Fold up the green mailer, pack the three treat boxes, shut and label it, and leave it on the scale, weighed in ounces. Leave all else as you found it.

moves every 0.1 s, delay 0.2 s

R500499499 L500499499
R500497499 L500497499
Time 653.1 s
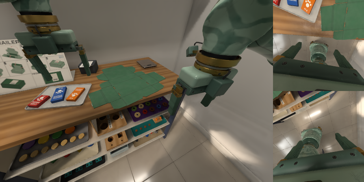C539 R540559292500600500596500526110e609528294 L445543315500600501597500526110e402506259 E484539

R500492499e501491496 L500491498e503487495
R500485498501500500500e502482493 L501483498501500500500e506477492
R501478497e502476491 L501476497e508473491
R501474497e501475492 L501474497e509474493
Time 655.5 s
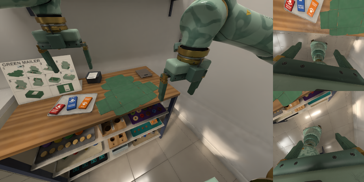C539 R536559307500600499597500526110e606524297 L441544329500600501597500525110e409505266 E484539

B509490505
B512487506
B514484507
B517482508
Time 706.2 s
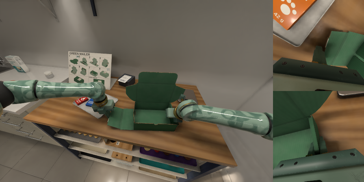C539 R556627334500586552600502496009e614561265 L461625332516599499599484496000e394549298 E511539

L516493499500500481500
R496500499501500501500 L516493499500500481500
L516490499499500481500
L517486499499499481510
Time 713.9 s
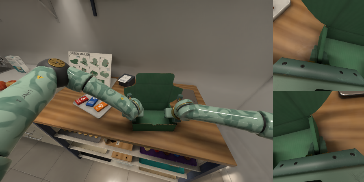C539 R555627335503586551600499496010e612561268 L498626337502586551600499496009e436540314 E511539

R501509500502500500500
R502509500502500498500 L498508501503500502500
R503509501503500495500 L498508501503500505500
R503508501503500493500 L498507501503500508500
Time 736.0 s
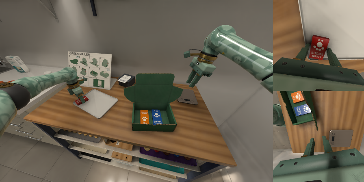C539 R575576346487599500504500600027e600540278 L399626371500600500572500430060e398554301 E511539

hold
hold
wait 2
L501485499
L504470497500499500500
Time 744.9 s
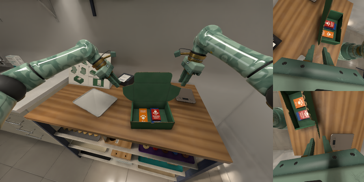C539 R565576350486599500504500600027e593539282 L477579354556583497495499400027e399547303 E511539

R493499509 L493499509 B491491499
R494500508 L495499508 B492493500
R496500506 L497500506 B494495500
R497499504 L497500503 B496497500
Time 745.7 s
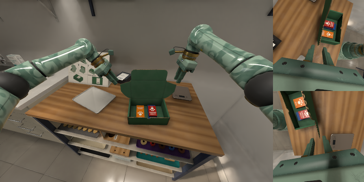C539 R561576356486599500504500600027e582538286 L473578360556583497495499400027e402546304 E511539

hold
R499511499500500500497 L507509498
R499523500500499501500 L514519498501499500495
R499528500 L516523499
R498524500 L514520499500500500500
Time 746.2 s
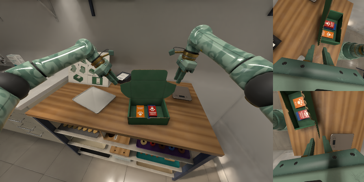C539 R561578356487599501504500600027e583539286 L474580360556583497495500400027e402547304 E511539

R498514499 L508511499
R498504499 L503503499
L500500499
R500499499500500500476 L500500499500500500478
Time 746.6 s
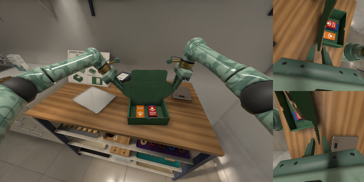C539 R560588356486599500503500600024e584545286 L480588359556583497495500400022e404551305 E511539

hold
hold
hold
hold
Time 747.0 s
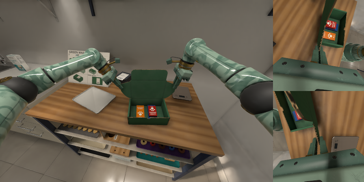C539 R560588356486599500503500600003e584545286 L480588359556583497495500400002e404551305 E511539

hold
R500499499501502500500 L500499499500498500500
R499499496501508500500 L500499496500492500500
R498499493500515500500 L501499492500485500500
R498499491500519500500 L502499489500481500500
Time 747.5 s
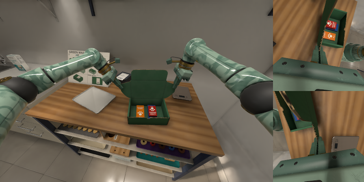C539 R560588356486599500504500600002e585545285 L480588359556583498497500400002e404551305 E511539

R497499490500520500500 L502499489500481500500
R497499490500519500500 L503499490500481500500
R497500491500519500500 L504500490500481500500
R496500491500519501500 L505500490501481500500
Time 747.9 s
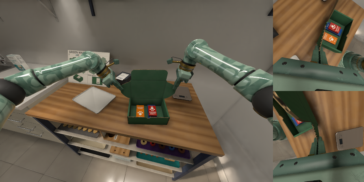C539 R559588353487599505530499595002e592545283 L480588356554583513522501403002e397550301 E511539

R495500491501519501500 L505500490501481500500
R494500491501519501500 L506500491501481500500
R494500491501519501500 L506500491501482500500
R494500491501519501500 L506500491502482499500
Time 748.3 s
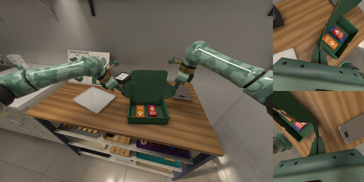C539 R558588350488599509553498585002e598545280 L482588352549582528547502412002e394548298 E511539

R494500491502519501500 L507501490503481499500e507494505
R494501491502519502500 L507501491504481499500
R494501491503518502500 L507501491504482499500
R493502491503518502500 L507502492504482499500
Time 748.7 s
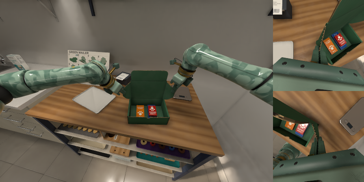C539 R555588346492598516578496563002e601543277 L484589348539580545573503431002e395546299 E511539

R493502491504519503500 L508502492504482499500
R492502492504519503500 L508502493505481498500
R492503493504518503500 L508503493505482498500
R492503493505518504500 L508503493506482497500
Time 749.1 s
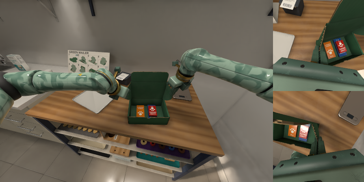C539 R552589342495597525592495538002e604542275 L487590344527577559589504454002e401545303 E511539

R492503492505518504500 L508504493506482497500
R493504493505518505500 L509504494506482497500
R492505493507517505500 L508505494507483496500
R493506493508516505500 L508506493508484496500e533499510
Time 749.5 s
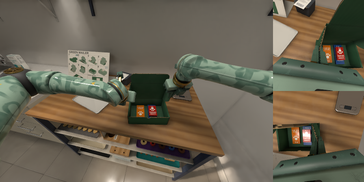C539 R549591340500594533599496512002e605540275 L491591341512570570598503480002e413545309 E511539

R494507492509514505500e504499497 L506507493510486496500
R496508492510509505500 L505508493511490497500
R498509492511505503500 L503509493511494498500e518518503
R499510491512503502500 L502511493513497498500e505555496
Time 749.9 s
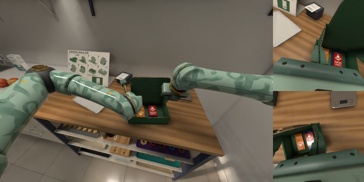C539 R545593337504589546599502488002e606540274 L494594339499560580600497503002e427545313 E511539

R500512491514501501500 L500513493515500500500e495574488
R500514491516498500500 L496514493517502501500e494562484
R502513491515496498500 L495513493515503502500e494537487
R503510493511495497500 L496511495512504503500e494521491
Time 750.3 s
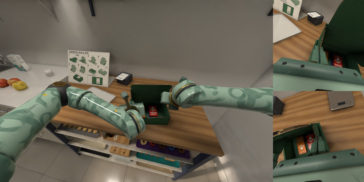C539 R545598334506578563599506484002e609545272 L495598336497543590600493507002e430564311 E511539

R502507495507496498500 L497508497508503503500e495513494
R501504497504498499500 L497505499505501502500e497510496
R500501498502499500500 Le497508496
R500500499 L498502500501500500500
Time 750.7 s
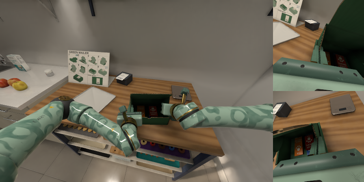C539 R545602331505565576600504491002e612552269 L494602334501526597600495500002e428575307 E511539

R500500499500499501500
L499501500500499500500
hold
hold
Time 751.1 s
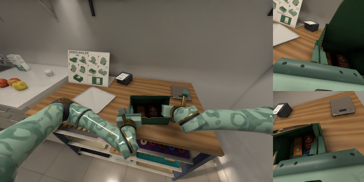C539 R546603331504563578600503492002e612553269 L494603334502522597600497498002e427577307 E511539

R500499499500500501515
hold
hold
hold
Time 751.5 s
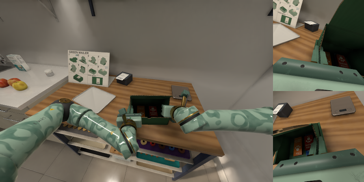C539 R546603331504562578600503492017e612553269 L494603334502522597600497499002e427577306 E511539

R500497496
R502487484500499499500
R506479474
R515484481500499499500
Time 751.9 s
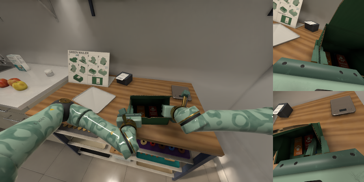C539 R546602330504563578600504492017e612553268 L494603334502522597600497499002e427577306 E511539

R523492494498497498506
R520488506494487493500e522477476
R514478512489477489511e517467478
R507471513487472487500
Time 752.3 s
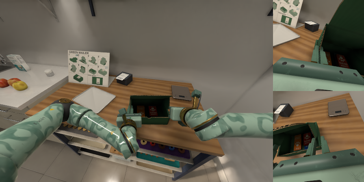C539 R552596323503563577600502495019e619549261 L493603334501522597600497499002e427577306 E511539

R502470511487472487509
R499469509488472487500
R497468508488471487509
R495469507487471486500
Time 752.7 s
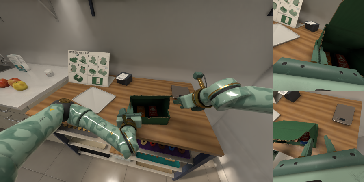C539 R556586328489577562594487533039e623536255 L493604334502522597600497499002e427577306 E511539

R490473506487472486507
R478481506487473487500
R467491507487473488506
R457500507488474488500
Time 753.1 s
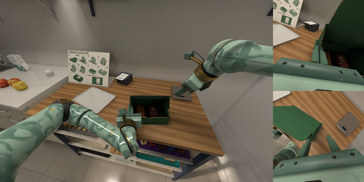C539 R554572332483590539568482571055e617526261 L493604334501522597600497499002e427577306 E511539

R451505507489475488507
R450507507489475488500
R453508506489476489500
R465511499492483492500
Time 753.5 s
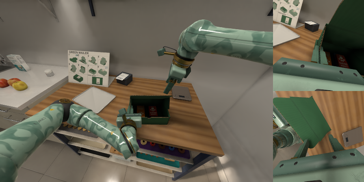C539 R537571335489598515532489594068e595521277 L493603334501522597600497499002e427577306 E511539

R478515492496490495500
R491519487499495498500
R498523485500499500503
R500526486
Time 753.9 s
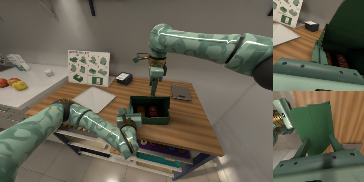C539 R521576335500600500505500600068e575523285 L494604334502522597600497499002e427577306 E511539

R500527489
R500527497
R501526505502500500487
R501521509507500500500
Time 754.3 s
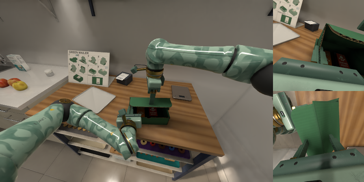C539 R520586330500600500503500600070e578528285 L493604333502522597600497499002e427577306 E511539

R501515510512501500488
R501512508513501500500
R501510505512501500500
R501508503508501501497
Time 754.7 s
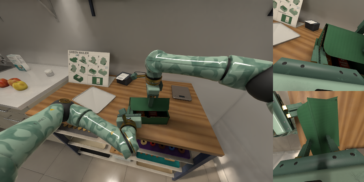C539 R520592333500600510503490599049e579532286 L493604334501523597600497499002e427577306 E511539

R501507502505501501500
R501506501503500500500
Re500499500
hold
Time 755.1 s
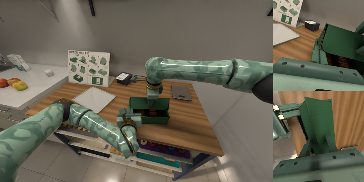C539 R520594335501597523503477597047e582533285 L493604334501523597600497500002e427577306 E511539

hold
L500498500501500500515
hold
R500503500500501501495 L500499499
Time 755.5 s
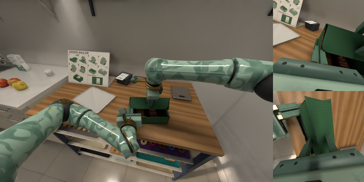C539 R520594335501597525503475597047e582532285 L493604334501523597600497500002e427577306 E511539

R500503500 L500496487e496518490
R500503501502500500492 L498492467500502500500e492543475
R500504503504501500500 L489492466500502501500e484542471
R500504503504501501500 L478495483501500501505e475520479
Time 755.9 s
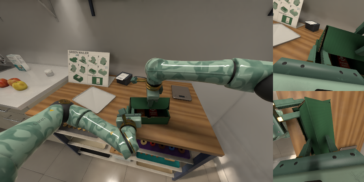C539 R520594335501597524503476597046e582532285 L493603332501523597600497500016e426580305 E511539

R500507501507501501500 L470499506501503508500e466486496
R501511497511501500500 L471500519502506517500e464466507
R501508497508501500500 L483499515501505514500e479475506
Le494492502
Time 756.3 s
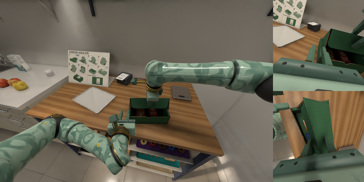C539 R520596336501595532503468595041e583532285 L485601325503522597600502497022e416588297 E511539

R501501500500500501503
hold
hold
R500500500500500500500
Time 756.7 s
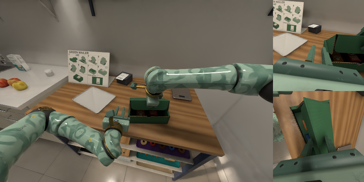C539 R520597335502592538503462592044e585533284 L481600329505521598599515492022e410581299 E511539

hold
L500499500
R500500500500500500497
hold
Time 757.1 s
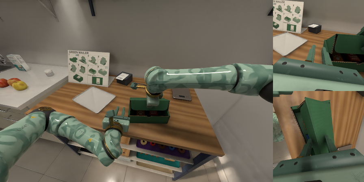C539 R520597335502593538502462592044e585533284 L481600329504522598599514492022e410581299 E511539

R500502499503501500500 L497500507501502504500
R501507497508501500500 L492500519501504511500
R501511495511501500500 L488500528502505516500
R501512494512501500500 L487500531502506518500e490458510
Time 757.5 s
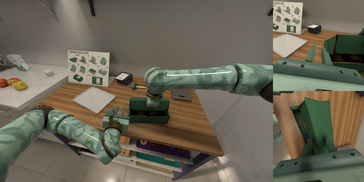C539 R520598335502591541503459591043e585533284 L480600331505521598598519490022e410579300 E511539

R501513494514501500500 L488501536501507520503e494455510
R501515494516500500500 L490502545501508523500
R501513494 L490502551502508525500e496466504
R500508494496500500500 L490502553502509526500e494480499
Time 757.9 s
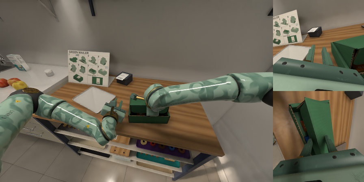C539 R520603332503581559503441581043e586535284 L475601346509519598587546483025e406562304 E511539

R500504494486500500500 L489503552501509527500e493490497
R500502495482500501500 L490503552501509527500e496495498
R500502496481500501500 L491503552501509526503e500498500
R500504496481500501500 L491503552502510526500e505498503
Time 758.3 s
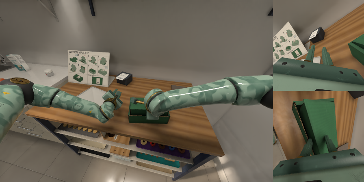C539 R520606330502585553503447585043e586537285 L471602370513520597559577476025e404552305 E511539

R499508493483500500525 L490504552502510526500e509499505
R500513487489500500500 L490503552502509526500e514500507
R500516485494500500524 L490503552502509526500e518505508
R500518488 L491503551501509526500e525505510
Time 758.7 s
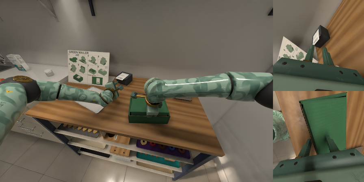C539 R520608327501596529504471596064e585537285 L467603393518522596521594474028e407551306 E511539

R500514494 L493503539501507520503e524503509
R500507498 L497501518
R500492500497500500490 L499501503500501502500
R500473502493500500500
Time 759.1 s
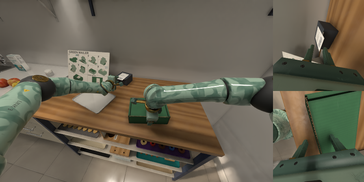C539 R520615324501596527504473596074e585540285 L463604412521526594487596476031e416552310 E511539

R505464509490500501487
R513469517490500501500
R524480526491500500485
R533490533492500500500
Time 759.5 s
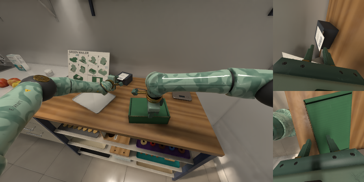C539 R522604326500599516504484599051e585535285 L463605413522526594487596476031e417552310 E511539

R535495535494500500484
R533497532495500500500
R525498524496500500500
R515499515 L500499499
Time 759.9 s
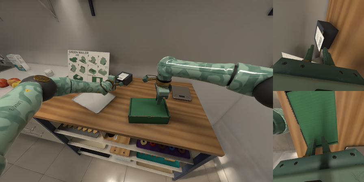C539 R535600340500600504504496600020e585536284 L463605413522526594487596476031e417552310 E511539

R508499508499500499500
R504499504
R502499502
hold
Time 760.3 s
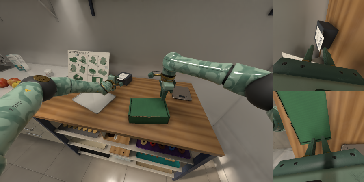C539 R542599346500600500504500600020e583539286 L464605412522526594487596476031e417552310 E511539

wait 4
R500499499
hold
hold
L503507511504500498495
L505513522506501497493
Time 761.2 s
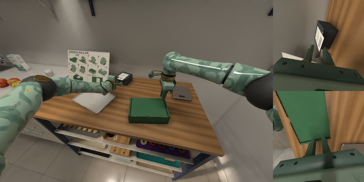C539 R542599346500600500504500600020e583539286 L464605412522526594487596476031e417552310 E511539

L505513525504501498500
L504506522502500499500
L503501512
hold
